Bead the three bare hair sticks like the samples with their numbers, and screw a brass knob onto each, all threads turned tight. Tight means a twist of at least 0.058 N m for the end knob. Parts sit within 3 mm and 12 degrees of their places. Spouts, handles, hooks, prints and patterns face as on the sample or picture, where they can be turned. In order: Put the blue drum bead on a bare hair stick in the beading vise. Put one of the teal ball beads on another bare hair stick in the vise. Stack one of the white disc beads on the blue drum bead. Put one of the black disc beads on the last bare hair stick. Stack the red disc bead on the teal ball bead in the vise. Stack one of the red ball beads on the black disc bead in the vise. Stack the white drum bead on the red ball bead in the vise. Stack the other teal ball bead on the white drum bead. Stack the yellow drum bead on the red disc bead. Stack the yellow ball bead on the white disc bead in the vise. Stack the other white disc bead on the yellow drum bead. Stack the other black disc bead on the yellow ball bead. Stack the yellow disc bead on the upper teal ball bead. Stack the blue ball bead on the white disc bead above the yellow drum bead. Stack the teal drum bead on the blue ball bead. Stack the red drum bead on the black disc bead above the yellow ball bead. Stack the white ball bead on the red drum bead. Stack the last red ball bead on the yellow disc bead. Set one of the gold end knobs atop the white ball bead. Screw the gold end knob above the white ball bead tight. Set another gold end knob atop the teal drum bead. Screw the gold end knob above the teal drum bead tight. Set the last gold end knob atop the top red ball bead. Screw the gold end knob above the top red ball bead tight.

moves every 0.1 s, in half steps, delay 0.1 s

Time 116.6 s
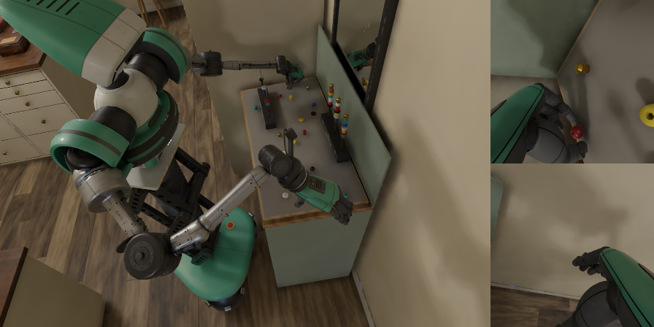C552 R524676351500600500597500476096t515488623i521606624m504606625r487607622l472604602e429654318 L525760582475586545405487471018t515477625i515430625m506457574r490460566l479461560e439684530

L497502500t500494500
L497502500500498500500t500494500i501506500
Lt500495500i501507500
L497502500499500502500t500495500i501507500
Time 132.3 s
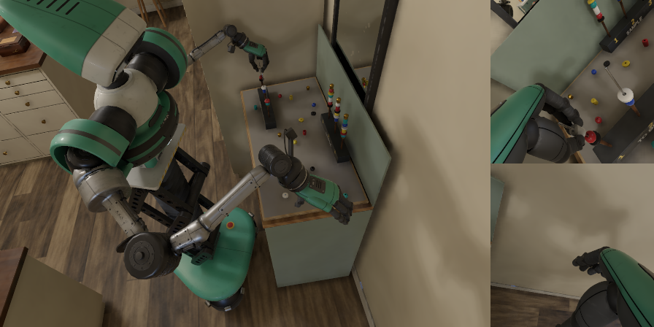C552 R524676352500600500597500476096t515488623i521606624m504606625r487607622l472604602e429654318 L488721562505600500401505516007t515468624i524444625m506447625r490458556l478459551e391689529

hold
hold
hold
L500498500500498500500t500493498i499504499m500504498
Lt500501500i500501500m500501500
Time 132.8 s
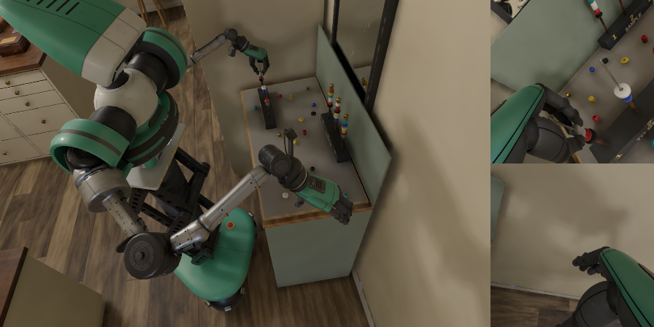C552 R524676352500600500597500476096t515488623i521606624m504606625r487607622l472604602e429654318 L488724562505600500401505515007t515468624i524444625m506447625r490458556l478459551e391690528

L500500500500500500500i500499500m500499500
L500496500500502500500t500501500i500498500m500498500
L500476500t500501500i500497500m500497500
L500450500t500502500i500497500m500497500
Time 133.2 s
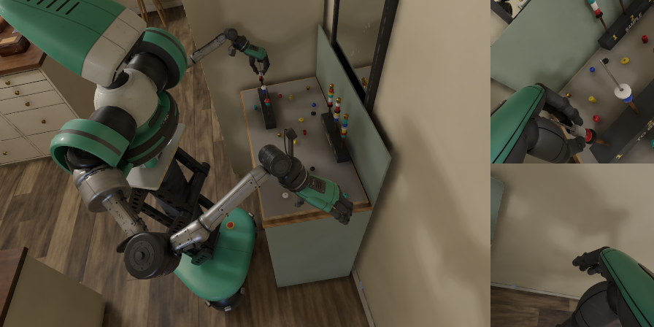C552 R524676352500600500597500476096t515488623i521606624m504606625r487607622l472604602e429654318 L488723562505600500401505516011t515470625i524442626m507445626r490458556l478459551e391690528

L500426500t500507500i500491500m500487500r500500503l500500502
L500414497t500509500i500489500m500486500r500501504l500501503e504474527
L504424488t500505500r500503505l501502504
L512442476t500501500r500501505l500501505
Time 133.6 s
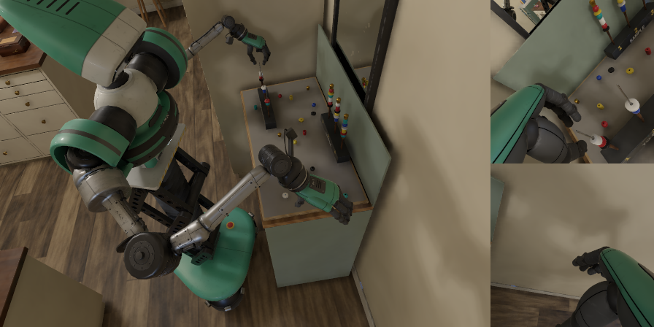C552 R524676352500600500597500476096t515488623i521606624m504606625r487607622l472604602e429654318 L488708561505600501401505516030t515477625i524433626m507433626r490459559l478460553e391686532

L524462448497500500500r500501504
L536476421497498500500r500499503l500500503
L541486407497498500500r500500502
L542492403496498499500r500500502
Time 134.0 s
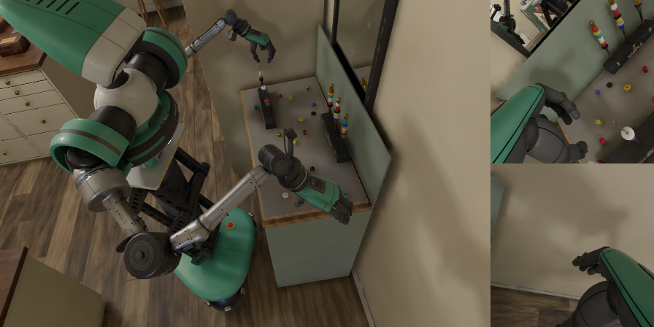C552 R524676352500600500597500476096t515488623i521606624m504606625r487607622l472604602e429654318 L494700549505600499401505515032t515477625i524430626m507430626r491460564l478460558e394685534

L543496401l500500501
L543496401496500499500
L543498401
L543498401496498499500
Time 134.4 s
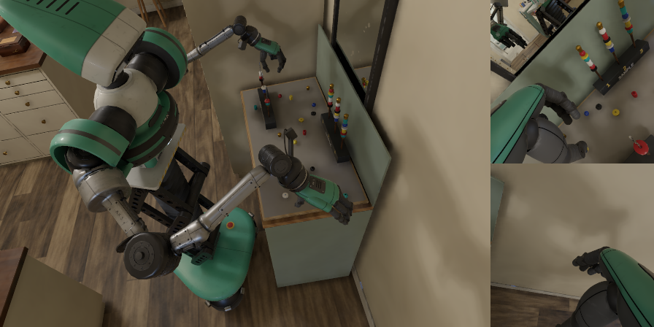C552 R524676352500600500597500476096t515488623i521606624m504606625r487607622l472604602e429654318 L504700528505600497401505514032t515477625i524430626m507430626r491460566l478461559e400685535

L543498401
L543498401497498497500
L543500401
L543500401496500499500
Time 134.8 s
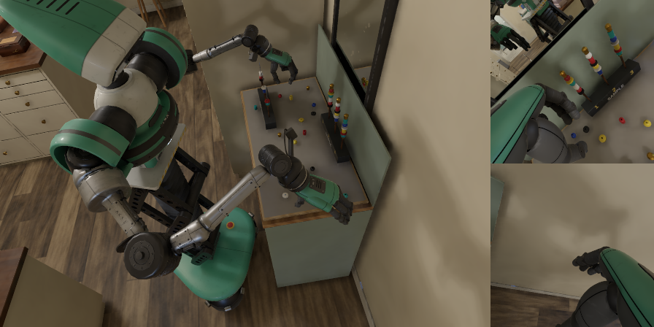C552 R524676352500600500597500476096t515488623i521606624m504606625r487607622l472604602e429654318 L514700507505600496401506512032t515477625i524430626m507430626r491460566l478461559e411684538

L545500403496500499500
L545498403496498499500
L543498401496498499500
L543500401496498499500
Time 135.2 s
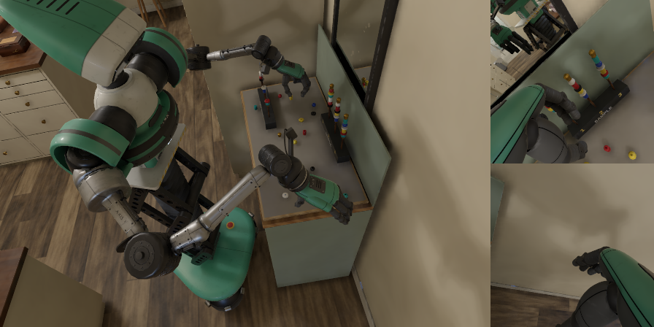C552 R524676352500600500597500476096t515488623i521606624m504606625r487607622l472604602e429654318 L523700486505600493401506511032t515477625i524430626m507430626r491460566l478461559e428681537

L543500401
L545500400496500499500
L545498400494500498500
L543498399
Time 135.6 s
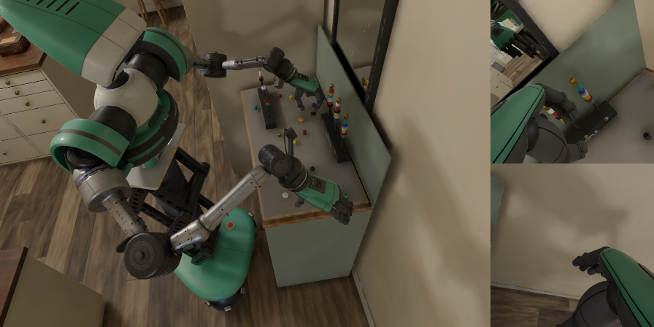C552 R524676352500600500597500476096t515488623i521606624m504606625r487607622l472604602e429654318 L533700465506599491401507510032t515477625i524430626m507430626r491460566l478461559e445684526

L542502400497498497500
L543508401497498497500
L543514401496498499500
L542522403
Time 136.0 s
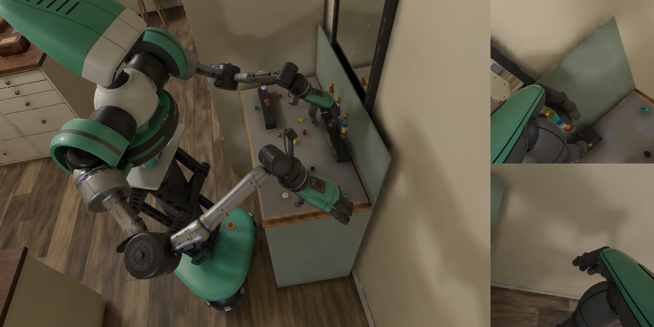C552 R524676352500600500597500476096t515488623i521606624m504606625r487607622l472604602e429654318 L543701443507599489401508509032t515477625i524430626m507430626r491460566l478461559e457687509

L540534406496500499500
L537548412
L534562420497498497500
L531574430497498497500
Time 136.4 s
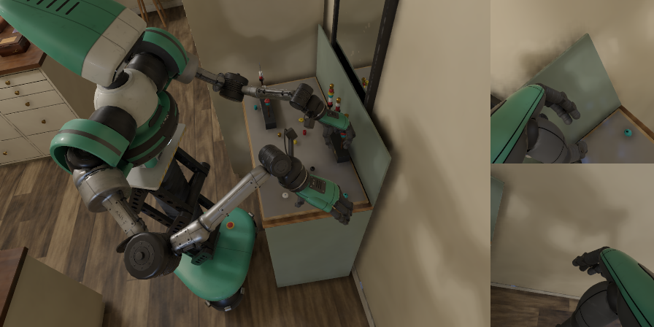C552 R525676352500600500597500476096t515488623i521606624m504606625r487607622l472604602e429654318 L551709424507599488401508509032t515477625i524430626m507430626r491460566l478461559e464687491

L526584442496498499500
L520594452496498499500
L514602463496498499500
L510606475496498499500
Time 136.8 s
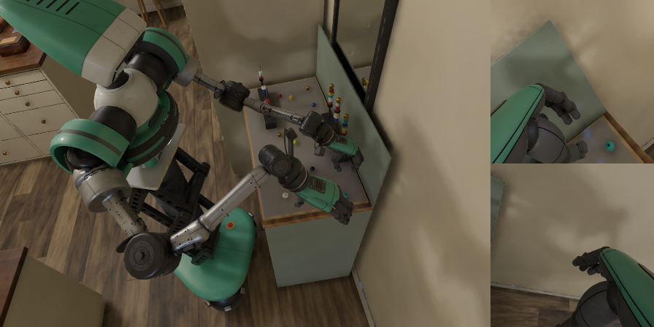C552 R525676352500600500597500476096t515488623i521606624m504606625r487607622l472604602e429654318 L557727412507599486401509507032t515477625i524430626m507430626r491460566l478461559e465687478

L505608484496498499500
L502604491496498499500
L500586497
L497562500
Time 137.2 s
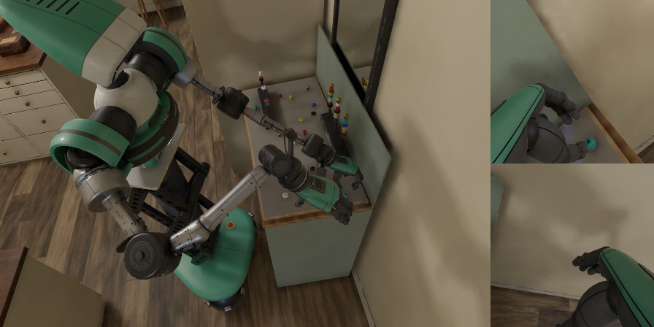C552 R525676352500600500597500476096t515488623i521606624m504606625r487607622l472604602e429654318 L558749408508598483401509506032t515477625i524430626m507430626r491460566l478461559e463687470

L496532502498500499500
L499512502
hold
L499500502
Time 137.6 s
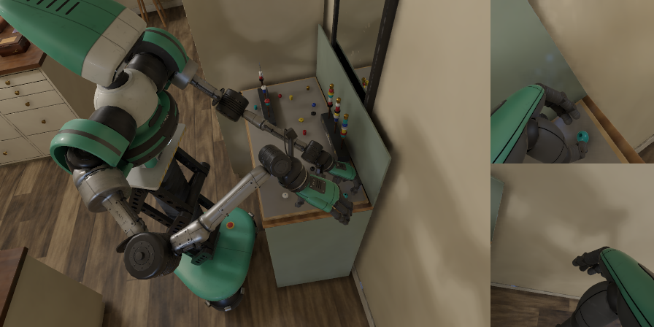C552 R524676352500600500597500476096t515488623i521606624m504606625r487607622l472604602e429654318 L558755409509598483401510506032t515477625i524430626m507430626r491460566l478461559e463687467

hold
hold
L500510500
L499520502
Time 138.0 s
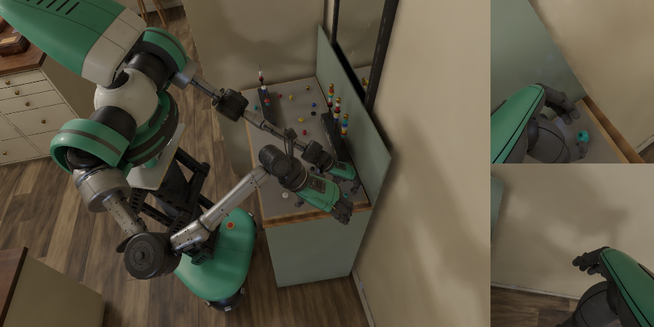C552 R524676352500600500597500476096t515488623i521606624m504606625r487607622l472604602e429654318 L558755409509598483401510506032t515477625i524430626m507430626r491460566l478461559e463687467

L500524500
L500522500
L500518500
L500514500
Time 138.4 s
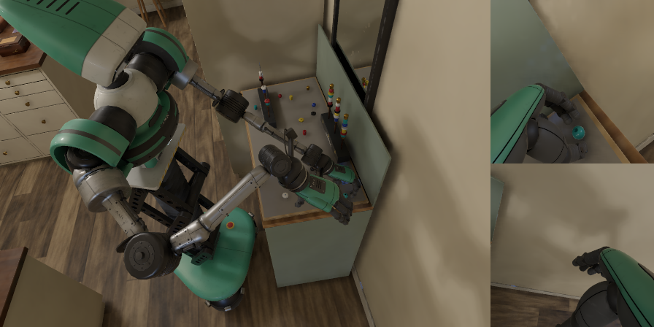C552 R525676352500600500597500476096t515488623i521606624m504606625r487607622l472604602e429654318 L558760409508598483401510506032t515477625i524430626m507430626r491460566l478461559e463686464

hold
hold
hold
hold
L499504502499498502500t500494500i500506500m500506500
